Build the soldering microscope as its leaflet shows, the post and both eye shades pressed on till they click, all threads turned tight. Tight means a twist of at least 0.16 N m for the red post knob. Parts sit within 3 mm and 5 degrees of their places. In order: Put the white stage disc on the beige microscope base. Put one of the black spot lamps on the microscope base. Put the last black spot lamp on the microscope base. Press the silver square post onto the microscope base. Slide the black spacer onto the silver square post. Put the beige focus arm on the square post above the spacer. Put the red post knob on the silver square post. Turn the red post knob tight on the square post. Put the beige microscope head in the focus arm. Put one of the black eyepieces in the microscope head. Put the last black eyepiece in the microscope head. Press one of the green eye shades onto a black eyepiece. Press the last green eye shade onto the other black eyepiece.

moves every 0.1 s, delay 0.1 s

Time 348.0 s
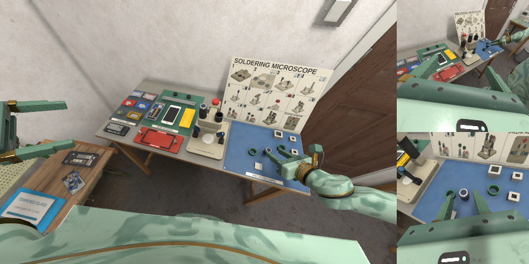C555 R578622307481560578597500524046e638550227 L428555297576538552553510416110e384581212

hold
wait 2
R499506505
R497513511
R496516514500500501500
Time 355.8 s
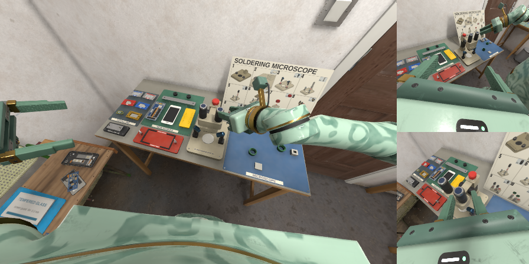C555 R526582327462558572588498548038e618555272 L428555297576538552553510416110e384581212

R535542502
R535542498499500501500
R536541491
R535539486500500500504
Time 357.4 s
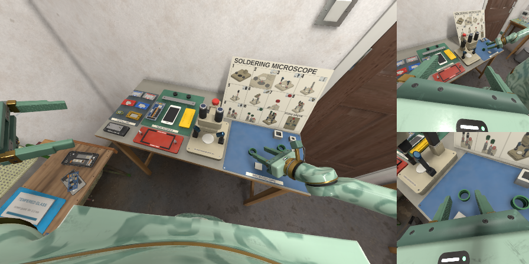C555 R566627311462560570588500548054e635557232 L428555297576538552553510416110e384581212

hold
R497507506
R493515512
R492518513
R494516511
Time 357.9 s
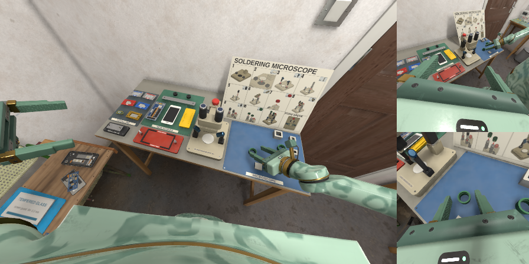C555 R564631314461560570588500548054e634560235 L428555297576538552553510416110e384581212

R496512508
R497507506
R498503503
hold
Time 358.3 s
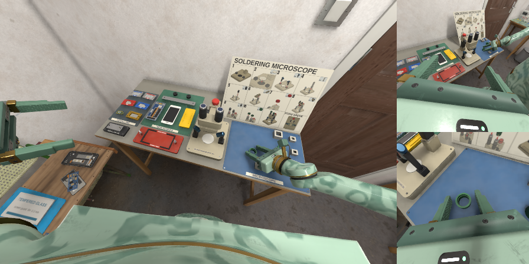C555 R563636317462560570588500548054e631565238 L428555297576538552553510416110e384581212

hold
R500499499500499500460
R500500500500499500460
R500500500500500500460
R500500500500501500490
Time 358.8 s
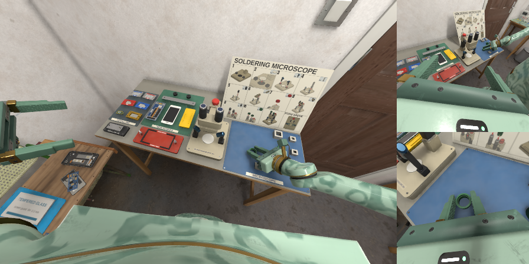C555 R563636317461560570587500549035e631565239 L428555297576538552553510416110e384581212

R500500500500500500490
R500500500500500500490
hold
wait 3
R499489500
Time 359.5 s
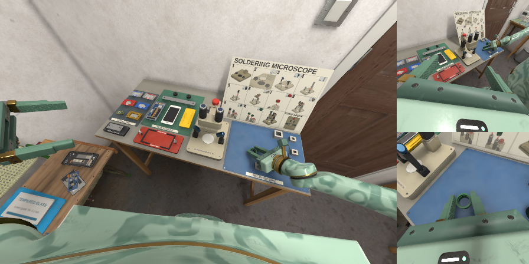C555 R563636317461560570588500548034e631565239 L428555297576538552553510416110e384581212

R497477501
R491468505
R484463510
R478459514
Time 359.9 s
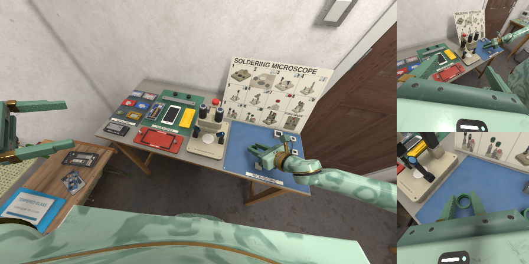C555 R561627319462560570588500548034e632561240 L428555297576538552553510416110e384581212

R475455515
R475454515
R475455515
R475454516501500501500e491487529
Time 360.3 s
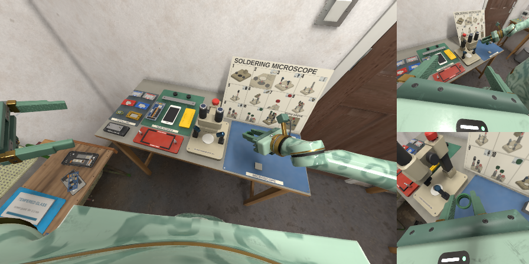C555 R551609325462560570588500548034e631556249 L428555297576538552553510416110e384581212

R475454516
R474456515
R471457514
R467459513
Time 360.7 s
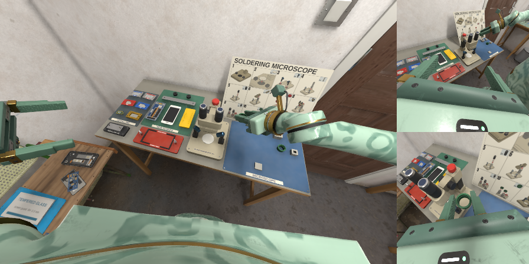C555 R540589332461560571588500548034e626551263 L428555297576538552553510416110e384581212

R462464511
R456475506501500500500
R451485502
R452493499501500500500
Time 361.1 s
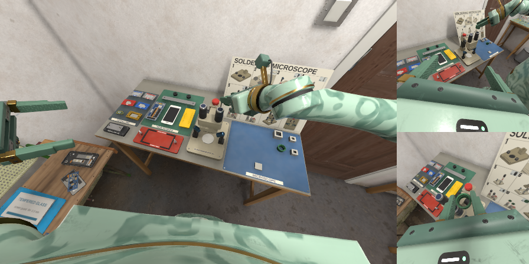C555 R523574337462559571588499548034e614545279 L428555297576538553553510416110e384581212

R458499497501500499500
R473504498
R488508499
R497508499
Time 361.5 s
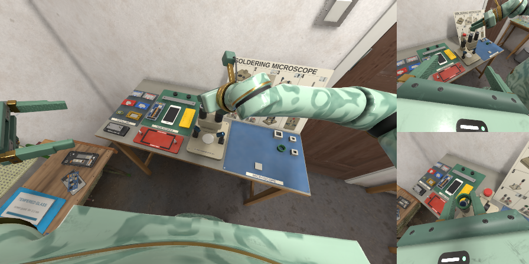C555 R506573337463559572588498548034e599546290 L428555297576538552553510416110e384581212

R499505499
hold
hold
R500500500
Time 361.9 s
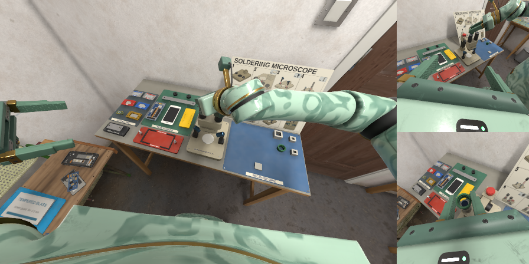C555 R505576337462559572588498548034e598548291 L428555297576538552553510416110e384581212

hold
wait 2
R500503499
R500506499
R500506500
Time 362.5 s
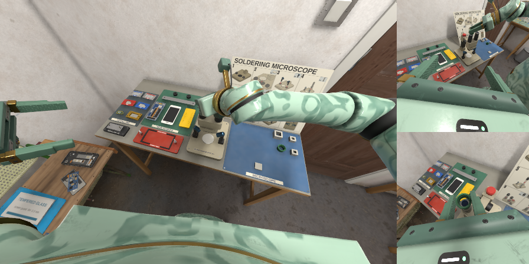C555 R505577337462559572588498548034e598548291 L428555297576538552553510416110e384581212

R500505500
R500505500
R500504500
R500502500
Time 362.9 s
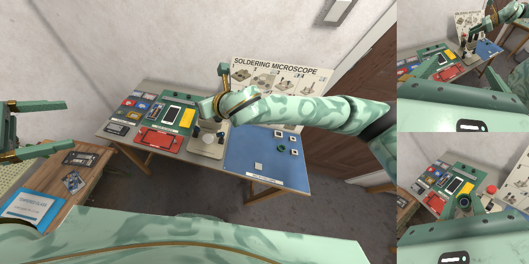C555 R505579337462559572588498548034e598550290 L428555297576538552553510416110e384581212

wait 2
R501504500
R501507500
R501509500
R501512500
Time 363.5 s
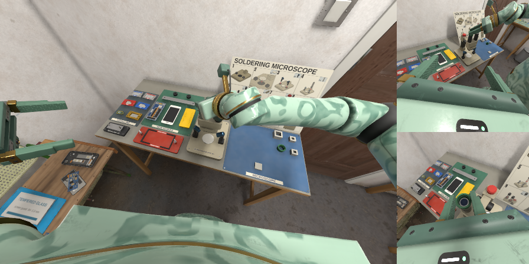C555 R505580337462558572588498548034e598551290 L428555297576538552553510416110e384581212

R501514500
R501516501
R501516501
hold
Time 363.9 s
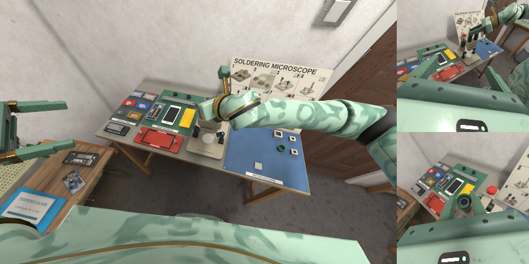C555 R505580337461556573588498548035e598552290 L428555298576538553553510416110e384581212

hold
R501508501
R501502501496500499512
R501501501
hold
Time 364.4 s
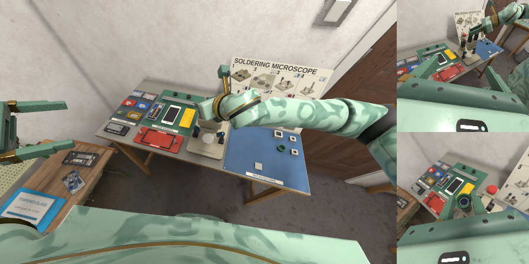C555 R505580337461558572588498548047e598551290 L428555297576538552553510416110e384581212

R500498498
hold
hold
hold
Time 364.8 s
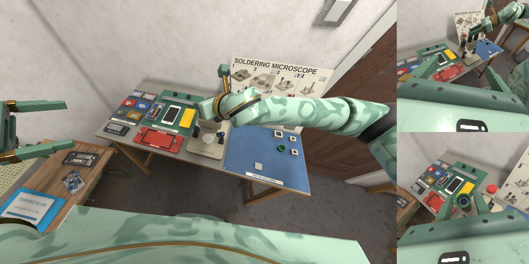C555 R505580337462559571588499548046e598551290 L428555297576538552553510416110e384581212

hold
R504491493
R509482486
R518480483
R528485485
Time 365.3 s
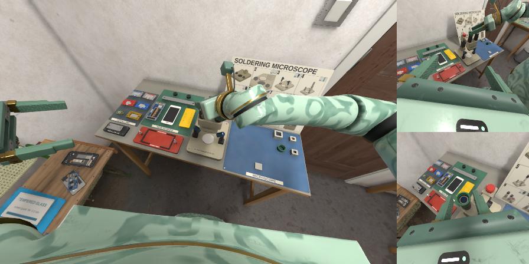C555 R507576334462559571588499548046e600548289 L428555297576538552553510416110e384581212

R540498493
R548510501500500501504
R551516505
R551517505
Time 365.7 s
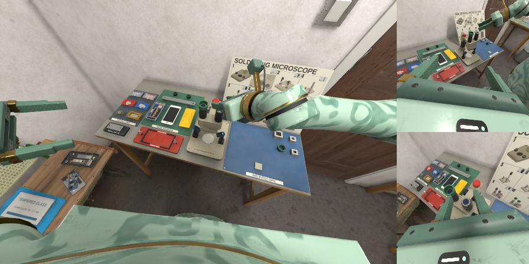C555 R523575331461558571588499548050e615546278 L428555297576538552553510416110e384581212

R550518503
R550520501
R549522499
R547525497501500501500
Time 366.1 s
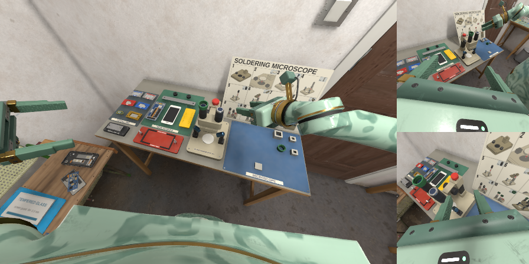C555 R545583332461558571588500548050e630546258 L428555297576538552553510416110e384581212

R545527494
R544529491
R541532488
R539533487500501500504
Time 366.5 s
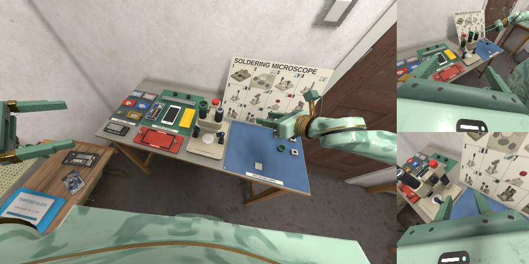C555 R565595329460557572587500549050e637545241 L428555297576538552553510416110e384581212

R539534486
R538534485500500500500
R538534485
R537533486
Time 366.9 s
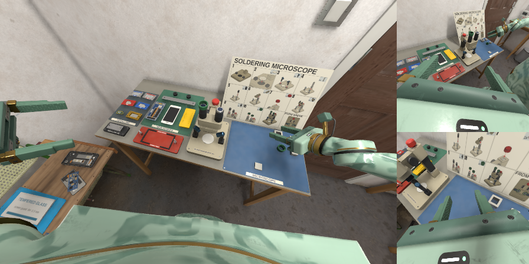C555 R582610323460557572588500548054e639544230 L428555297576538552553510416110e384581212

R532528488
R527524489
R522520491
R516515493
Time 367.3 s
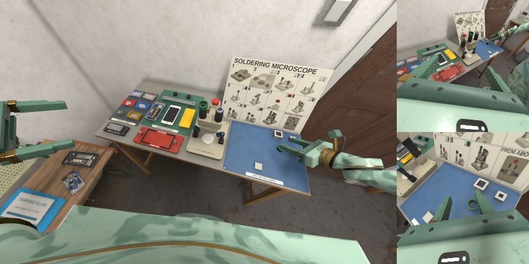C555 R596622317460557571587500549054e639546225 L428555297576538552553510416110e384581212

R510509496
R506506498
R503503499
R502501499
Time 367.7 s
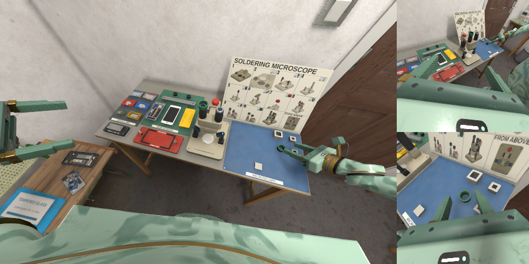C555 R601627315460557571588501548054e638548223 L428555297576538552553510416110e384581212

hold
hold
R497508505501500500500
R493516511
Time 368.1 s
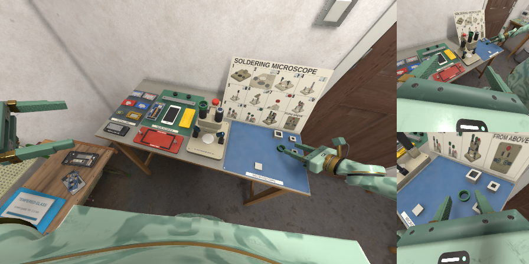C555 R602628315460557572588501548054e638548223 L428555297576538552553510416110e384581212

R492518513
R493516512
R495512509
R497507506
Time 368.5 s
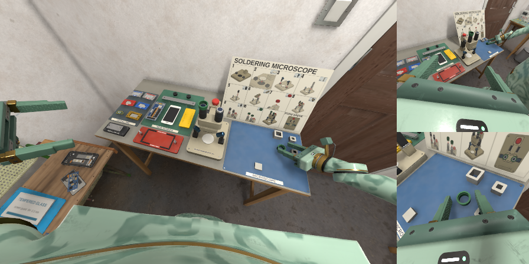C555 R599635320460557572587500548054e636556228 L428555297576538552553510416110e384581212

R498503503
hold
hold
R501499499500500500460
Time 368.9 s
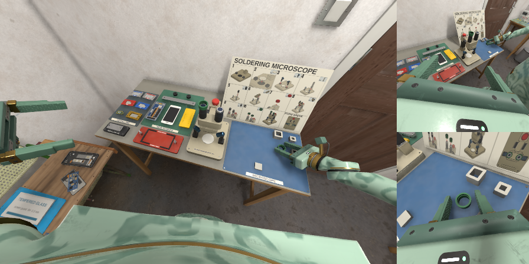C555 R598637322460557572587500548054e635558229 L428555297576538552553510416110e384581212

R501499499500500500460
R500500500500500500460
R500500500500500500490
R500500500500500500490
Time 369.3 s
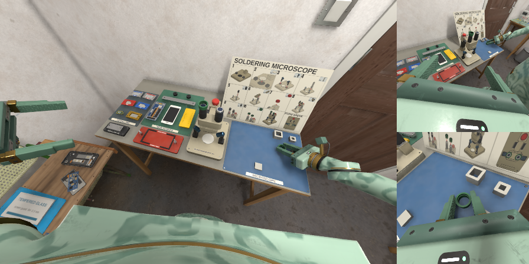C555 R598637322460557572587500548035e635558229 L428555297576538552553510416110e384581212

R500500500500500500490
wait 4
R499490500
R496479500
R485474501
R474472503
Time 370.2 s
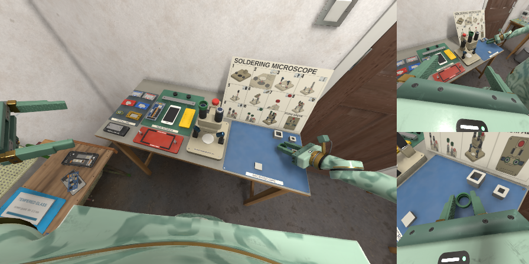C555 R597633322460557572588500548035e636555229 L428555297576538552553510416110e384581212

R466472504
R461471505501500500500
R459469505
R458469504
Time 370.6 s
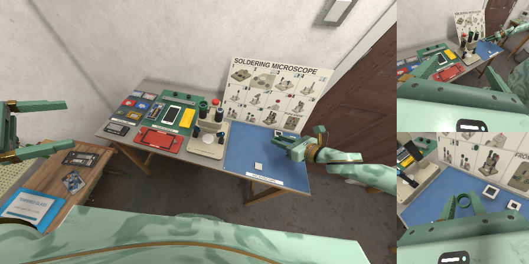C555 R584620324461556573588500548035e637551231 L428555297576538552553510416110e384581212

R458469504
R458469505
R459469505
R458469505
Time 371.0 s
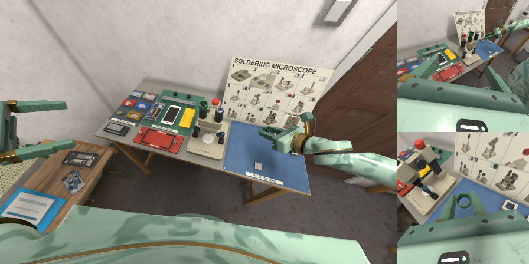C555 R565607326461556573588499548035e636552238 L428555297576538552553510416110e384581212

R458469505501500500500
R458469505
R458469505
R458469504
